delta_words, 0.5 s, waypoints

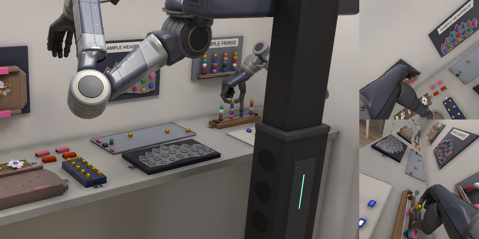R 230 533 1855, -5 100 -2, -94 -6 -34, 7, tips 17 29 106, 18 59 109, 6 43 73, -10 41 66, -22 39 59. L -284 285 1378, 0 100 0, 57 0 -82, 96, tips 15 12 123, 21 -106 124, 4 -106 125, -13 -107 122, -28 -104 102. Base. Camera 1434, 2 31 95, 100 -6 0

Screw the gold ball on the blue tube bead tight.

R right 2 down 1 cw 36 close 7t501506498i501496497m500501496r500500495l501500497 L near 1 tipaway 0 B500500500
